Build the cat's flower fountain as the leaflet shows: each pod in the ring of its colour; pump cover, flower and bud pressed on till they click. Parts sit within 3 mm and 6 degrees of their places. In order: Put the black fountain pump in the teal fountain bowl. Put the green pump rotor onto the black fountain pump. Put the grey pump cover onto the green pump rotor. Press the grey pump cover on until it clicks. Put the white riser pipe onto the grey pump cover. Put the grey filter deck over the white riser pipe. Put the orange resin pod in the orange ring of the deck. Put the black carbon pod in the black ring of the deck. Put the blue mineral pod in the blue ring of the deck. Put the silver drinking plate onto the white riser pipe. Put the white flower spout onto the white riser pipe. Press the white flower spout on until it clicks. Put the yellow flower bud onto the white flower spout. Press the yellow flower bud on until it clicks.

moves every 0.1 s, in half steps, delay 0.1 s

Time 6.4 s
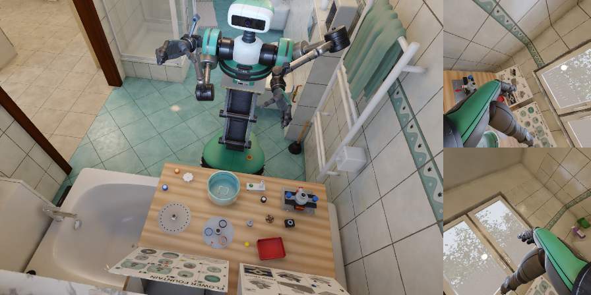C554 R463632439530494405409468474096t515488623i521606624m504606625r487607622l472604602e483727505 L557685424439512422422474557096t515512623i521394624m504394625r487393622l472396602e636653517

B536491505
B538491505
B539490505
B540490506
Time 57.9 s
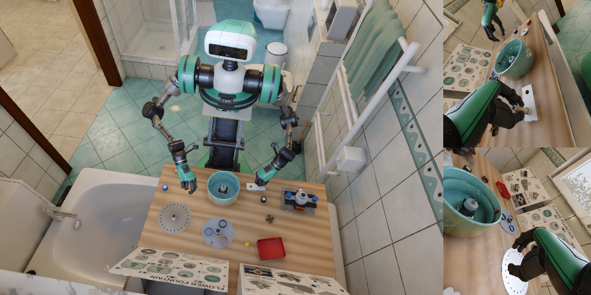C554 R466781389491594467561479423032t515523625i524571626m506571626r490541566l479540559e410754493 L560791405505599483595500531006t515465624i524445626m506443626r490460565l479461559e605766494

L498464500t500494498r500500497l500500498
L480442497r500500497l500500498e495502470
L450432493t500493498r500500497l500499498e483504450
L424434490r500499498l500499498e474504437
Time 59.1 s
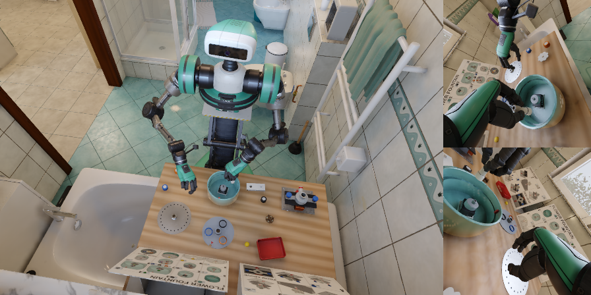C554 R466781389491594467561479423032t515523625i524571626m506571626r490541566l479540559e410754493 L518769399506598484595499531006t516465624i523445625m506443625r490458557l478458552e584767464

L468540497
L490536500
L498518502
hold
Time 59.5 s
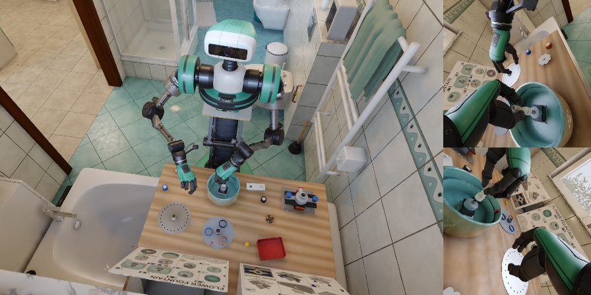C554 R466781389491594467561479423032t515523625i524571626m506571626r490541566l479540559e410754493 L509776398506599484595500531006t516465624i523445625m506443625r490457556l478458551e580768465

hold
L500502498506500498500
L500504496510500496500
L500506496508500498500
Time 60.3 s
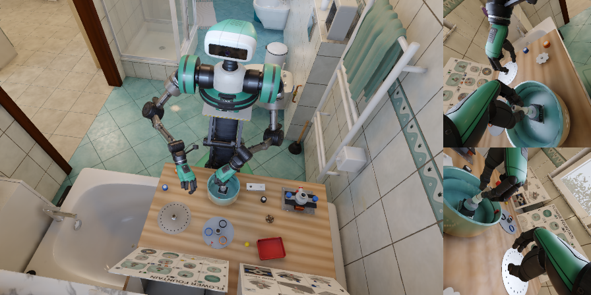C554 R466781389491594467561479423032t515523625i524571626m506571626r490541566l479540559e410754493 L509779398508599489595496531006t516465624i523445625m506443625r490457556l478458551e579767463

L500502500t499492498
hold
hold
L502506500498500502500
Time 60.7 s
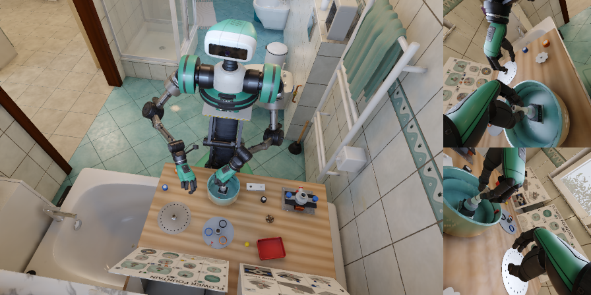C554 R466781389491594467561479423032t515523625i524571626m506571626r490541566l479540559e410754493 L509780398508599489595496531006t515465624i523445625m506443625r490457556l478458551e579767463

L502510502496500504500
L502508502
hold
hold
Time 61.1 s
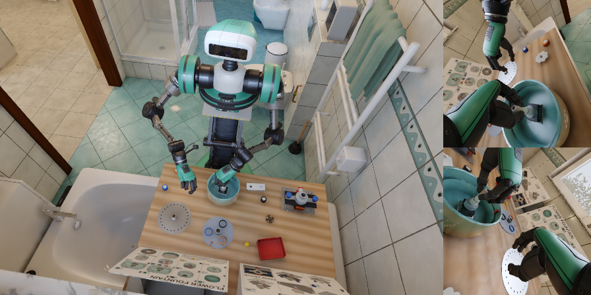C554 R466781389491594467561479423032t515523625i524571626m506571626r490541566l479540559e410754493 L509781398506599487595498531006t515465624i523445625m506443625r490457556l478458551e580768465

hold
Rt500495500i500505500m501505500 Lt500496499i500501500m500503499
Lt501500500i500499500m500501500
Lt500501500m500499500
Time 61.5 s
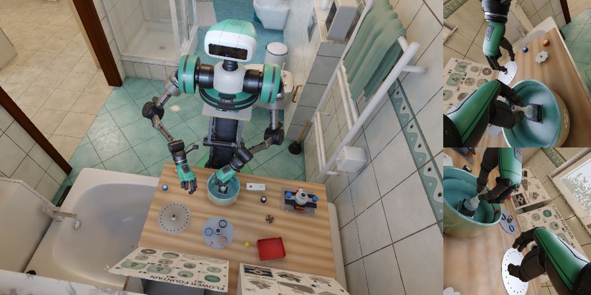C554 R466781389491594467561479423037t515521625i524573626m506573626r490541566l479540559e410754493 L509781398506599487595498531007t515465625i524445625m506443625r490457556l478458551e580768465

Lt500502500i500498500m500498500
Lt499502500i500498500m500497500
Lt500503500i500497500m500497500
Lt500507500i500491500m500492500r500501502l501502502
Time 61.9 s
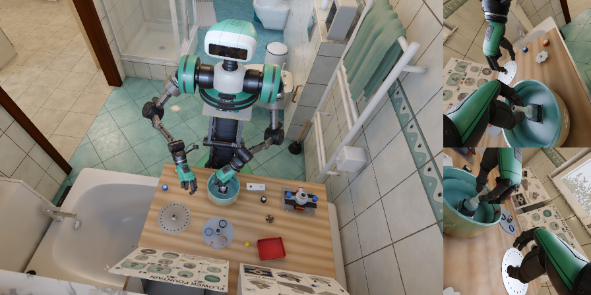C554 R466781389491594467561479423042t515519625i524575626m507576626r490541566l479540559e410754493 L509781398506599487595498531012t515468625i524443625m506441626r490457556l478458551e580768465

Lt500508500i500489500m500491500r500502506l501502503
Lr500501505l501502504
Lt500502500r500501503l500501505
Lr500500502
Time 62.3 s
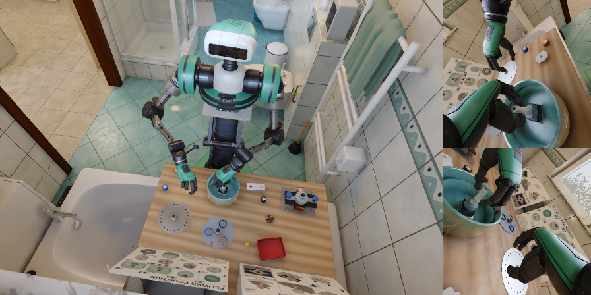C554 R466781389491594467561479423042t515519625i524575626m507576626r490541566l479540559e410754493 L509781398506599487595498531030t515476625i524431625m506431626r490459562l479461556e580768465

Lr500500502l500499503
R496492514502496502500 L498488502r500500502l501500502
R489480538502486504500 L498468504r500500502
R476480563504478508500e451458541 L494454492498498500500r500500502
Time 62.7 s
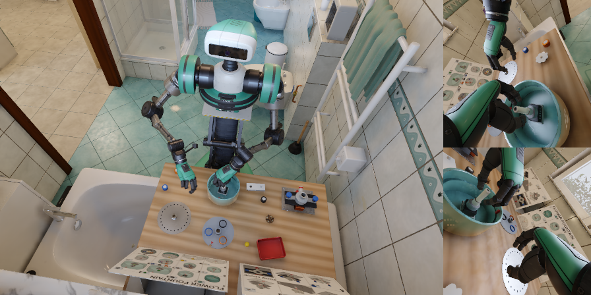C554 R465780391491594467563480425042t515519625i524575626m507576626r490541566l479540559e409753493 L509779398506599487595498531030t515475625i524431625m506431626r490459564l479461559e580768465

R462494585506470510500e438436562 L487450466496492498500
R455512597506466512500 L482466436494486496500r500501501e484470444
R451524597506464512500 L481496415492482496500e486468444
R453532591508464512500 L483518402492480498500e489468450
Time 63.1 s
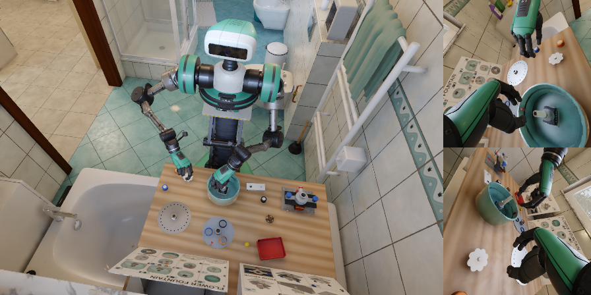C554 R457780410490594468580488441042t515519625i524575626m507576626r490541566l479540559e396740506 L506771389509598484592498538029t515475625i524431625m506431626r490460566l479461559e577764457

R453540587508466512500 L483528400490480498500e487466454
R456548573506468510500 L485534402490480496500e487464456
R465552551506474508500 L485538404490480498500e491458452
R477542527504484506500 L487544404490480498500e483458456
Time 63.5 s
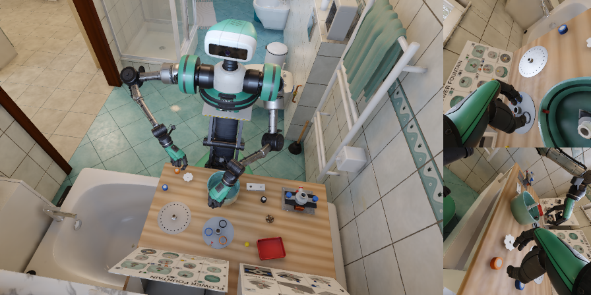C554 R447789427490595470592498462042t515518625i524575626m507576626r490541566l479540559e387713513 L503778367514597481585498552029t515475625i524431625m506431626r490460566l479461559e573756446

R490520510502492502500 L491548406490480498500e463466469
L492552420490484498500e455474481
L496552442492488498500
R500500500 L501538466494492498500
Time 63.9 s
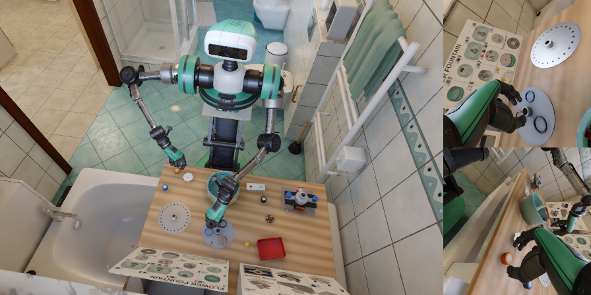C554 R445794429490595471594500467042t515519625i524575626m507576626r490541566l479540559e387712514 L501788348519596478578499563029t515475625i524431625m506431626r490460566l479461559e566748438

L502518486
hold
hold
hold
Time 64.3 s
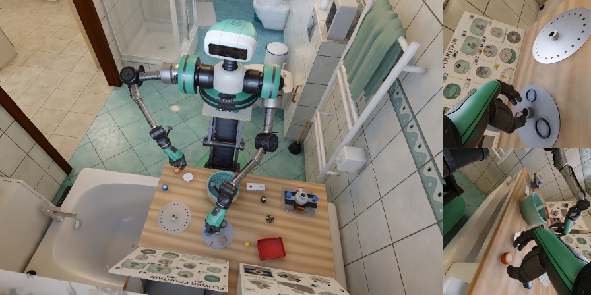C554 R445794429490595471594500467042t515519625i524575626m507576626r490541566l479540559e387713514 L501791345520595477576500565029t515475625i524431625m506431626r490460566l479461559e562746437

hold
Lt500502500i500498500m500498500
Lt500504500i500496500m500496500
L500500500
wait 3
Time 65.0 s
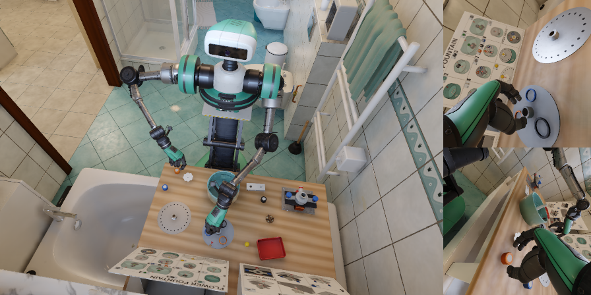C554 R445794429490595471594500467042t515519625i524575626m507576626r490541566l479540559e387713514 L502792345520595476576500565037t515479625i524427625m506427626r490460566l479461559e563746437

L500502500
L504514496504498504500
L510526492506498508500
L510532490506500506500
L508530492
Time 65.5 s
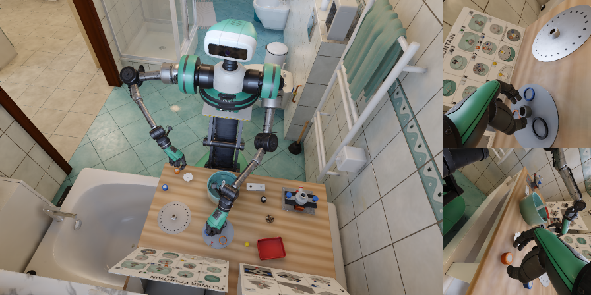C554 R445794429490595471594500467042t515519625i524575626m507576626r490541566l479540559e387713514 L503796344517596479576501565037t515479625i524427625m506427626r490460566l479461559e562746437

L502518496
hold
hold
hold
Lt500495499i500502500m500504499
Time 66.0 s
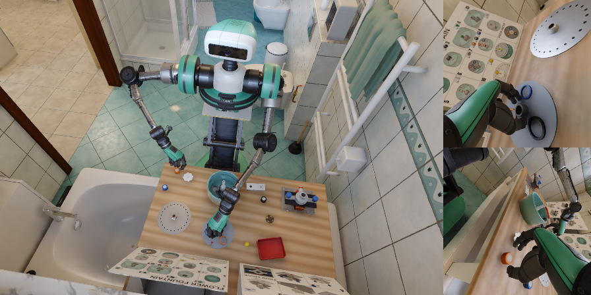C554 R445794429490595471594500467042t515519625i524575626m507576626r490541566l479540559e387713514 L503799343516597480576501565037t515479625i524427625m506427626r490460566l479461559e560745437

Lt500493499i500504500m500506499
Lt500494500i500504500m500505500
Lt500496500i500504500m500504500
Lt500497500i500504500m500504500
Lt500501500i500504500m500505500
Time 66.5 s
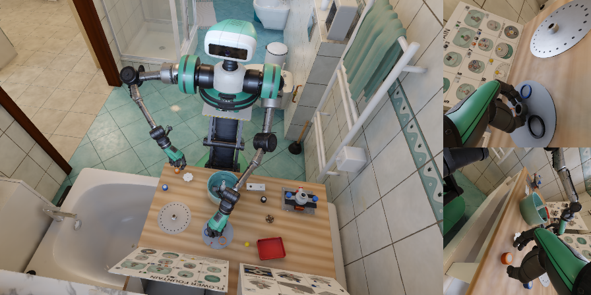C554 R445794429490595471594500467042t515519625i524575626m507576626r490541566l479540559e387713514 L503799343516597480576501565026t515473624i524432625m506433625r490460566l479461559e561745437

Li500504500m500499500
Li500505500m500499500
Li500505500
Lt500494499i500501499m500504499
